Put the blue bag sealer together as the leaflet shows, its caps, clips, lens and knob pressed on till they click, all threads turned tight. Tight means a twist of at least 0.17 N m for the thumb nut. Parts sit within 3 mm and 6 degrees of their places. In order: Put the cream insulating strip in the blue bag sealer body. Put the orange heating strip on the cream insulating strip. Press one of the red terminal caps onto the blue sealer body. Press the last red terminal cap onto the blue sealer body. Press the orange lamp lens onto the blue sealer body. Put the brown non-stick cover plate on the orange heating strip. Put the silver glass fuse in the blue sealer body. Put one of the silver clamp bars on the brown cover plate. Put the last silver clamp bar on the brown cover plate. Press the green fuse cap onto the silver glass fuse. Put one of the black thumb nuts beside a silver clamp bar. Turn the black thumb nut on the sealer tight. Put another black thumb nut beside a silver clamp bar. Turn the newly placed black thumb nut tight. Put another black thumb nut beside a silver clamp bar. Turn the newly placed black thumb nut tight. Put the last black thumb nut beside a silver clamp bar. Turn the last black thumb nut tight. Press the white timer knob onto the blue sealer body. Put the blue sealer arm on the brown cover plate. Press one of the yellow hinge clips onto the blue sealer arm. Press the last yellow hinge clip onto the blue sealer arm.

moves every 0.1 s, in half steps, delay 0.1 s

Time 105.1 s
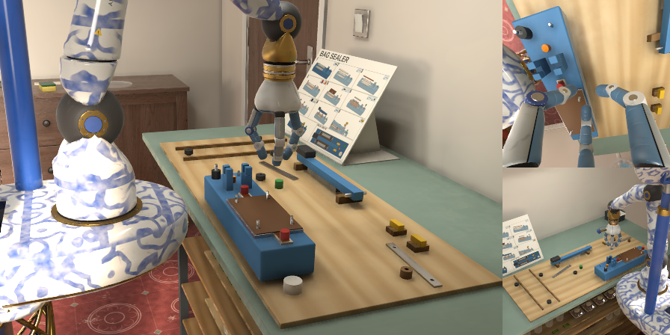C518 R519578499499600501593501463034t500475647i522513647m479512647e453471483

R605532425498466498500
R605534427500466498500
R603534427500464498500
R603534425500464498500
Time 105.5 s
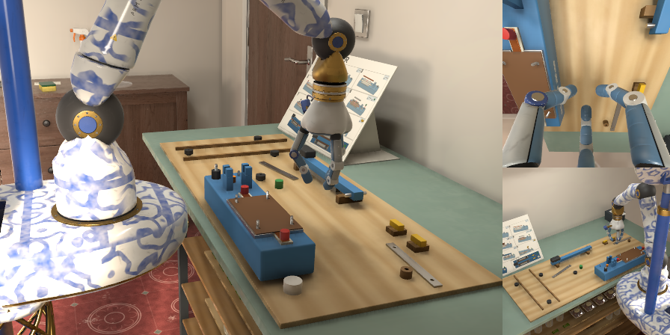C518 R540584484499600500599501487034t500475647i522513647m479512647e472479482

R603536427500464498500
R603538427500466498500
R601542429499466496500
R592544435499468496500
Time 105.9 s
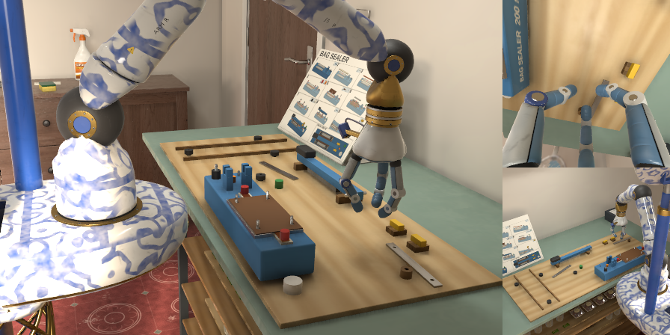C518 R561591469499600500599501512034t500475647i522513647m479512647e490492475

R581544442500472498500
R559540459500480498500
R535534477499488496500
R513520492
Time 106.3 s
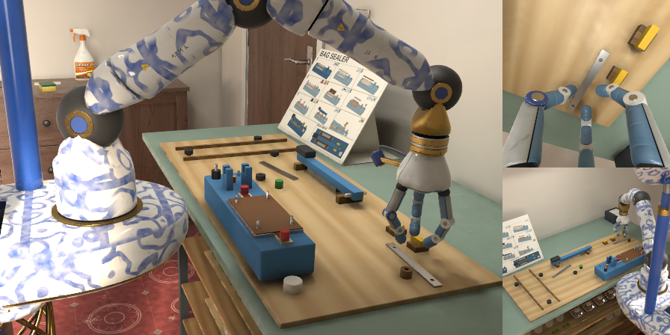C518 R574599460499600500596501527034t500475647i522513647m479512647e500504470

hold
hold
R500500500500500500500
hold
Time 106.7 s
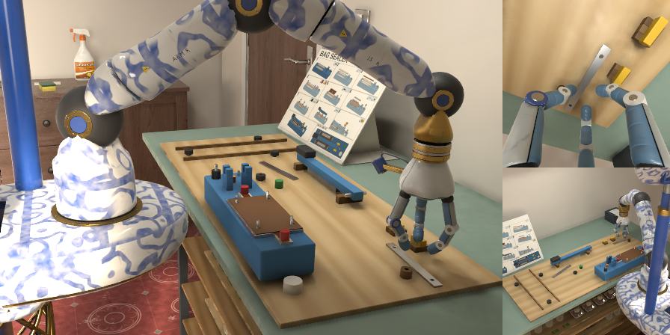C518 R574600459500600500596500527034t500475647i522513647m479512647e501504470

hold
hold
R500510500
R500522498
R500530498
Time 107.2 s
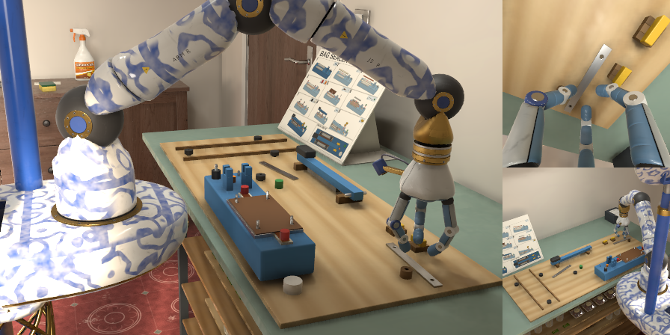C518 R574602459500600500596500527034t500475647i522513647m479512647e501505470

R498530500
R498528500
R500522500
R502512500
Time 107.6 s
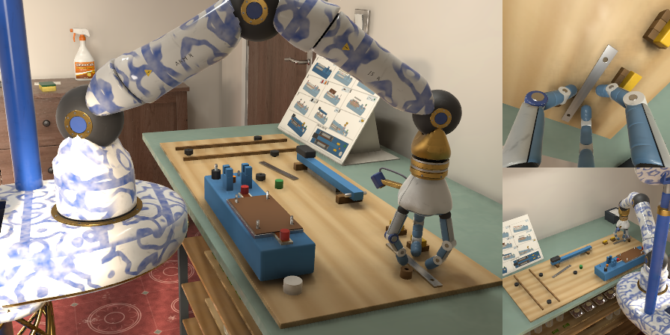C518 R574608459500600500596500527033t500475647i522513646m479512647e503508469

R500506500
Rm499501500
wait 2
R500504500
R500502500t500503500i498499501m501500501
Rt500505500i497498500m503498500
Ri496497500m504498500
Rt500505500i495497500m505498500
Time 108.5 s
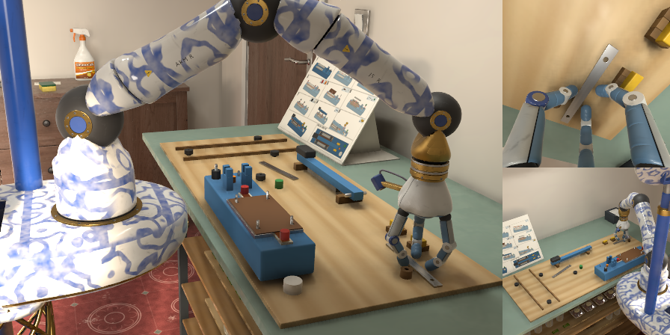C518 R574608459500600500596500527029t500479647i520512647m480511647e503508469

Rt500505500m504498500
Rt500505500i496498500m504498500
Rt500500499i496497500m504497500
Rt500499500i496497500m504497500
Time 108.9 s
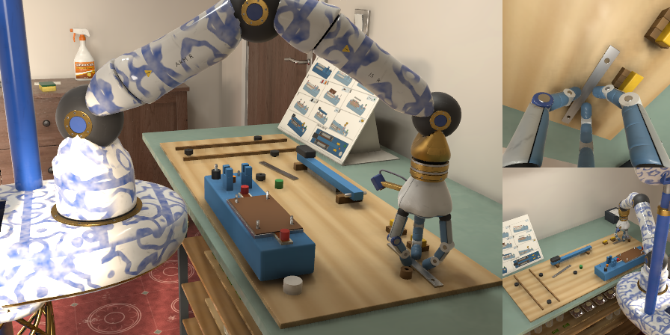C518 R574608459500600500596500527020t500483647i516510647m485509647e503508469

Ri496497500m504497500
Ri495497500m504497500
Ri495497500m505497500
Ri495497500m505497500
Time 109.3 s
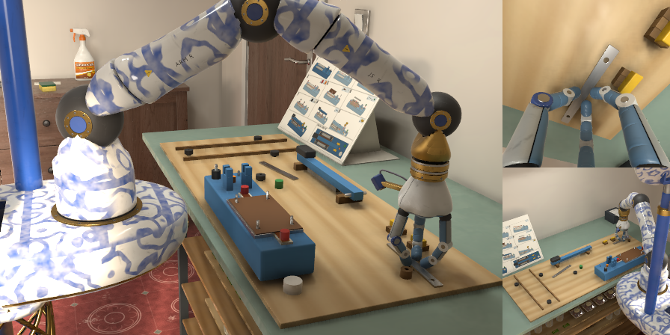C518 R574608459500600500596500527015t500481647i512507647m488507647e503508469

Ri495497500m505497500
Ri495497499m505496499
Ri494496499m505496499
Rt500505498i496497497m504497497
